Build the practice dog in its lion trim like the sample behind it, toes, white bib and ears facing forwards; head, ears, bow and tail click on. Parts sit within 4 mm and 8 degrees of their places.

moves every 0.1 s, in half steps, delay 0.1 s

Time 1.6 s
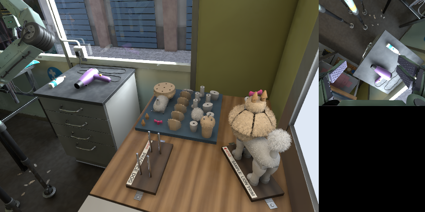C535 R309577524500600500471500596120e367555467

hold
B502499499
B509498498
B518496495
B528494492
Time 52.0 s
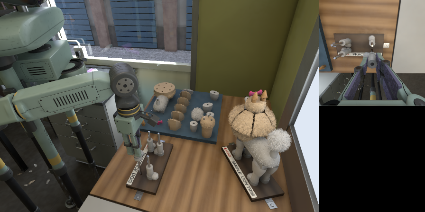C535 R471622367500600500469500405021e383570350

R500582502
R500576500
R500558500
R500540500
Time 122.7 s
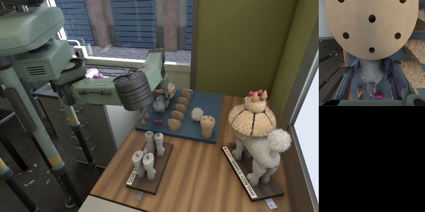C535 R489647470500600500596500473055e474577381

R500480498
R499460490
R496444467
R495436441
R491444418
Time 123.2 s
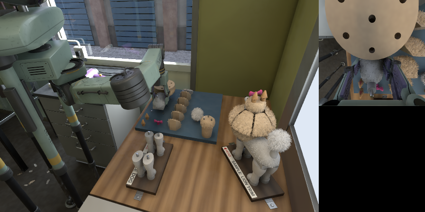C535 R489640467500600499596499473055e471573379

R489456406500502502500
R489462400e418512424
R490462398500502502500
R490462398
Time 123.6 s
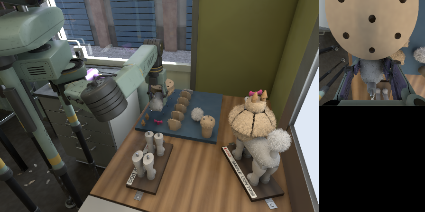C535 R486629448500600500596500472055e454573363

R488462398500502500500
R487462400
R489464402e407498465
R490468398500502502500e402484475
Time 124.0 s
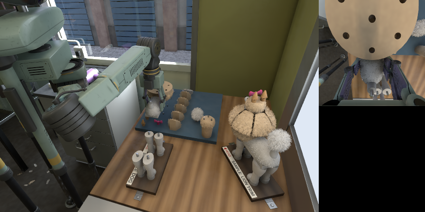C535 R484621426500600500596500471055e435576351

R488472396e406490479
R488482394500502500500e403488487
R490490394e412494492
R488494392498502500500e416494496
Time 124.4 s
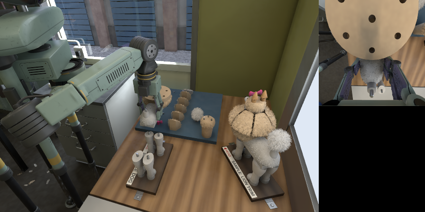C535 R481615404500600501595501470055e414574347

R488496396e425490501
R489496400500502500500e439500501
R490500410e456514499
R493514439e472514499
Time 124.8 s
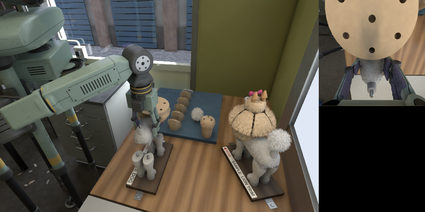C535 R478614381500600501595501469055e397573347

R497524470e482500502
R501516492
hold
R500500500
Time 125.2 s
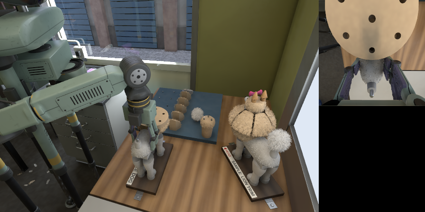C535 R477618372499600500595501469055e393574347

hold
hold
R500502502
R500506500500502498500
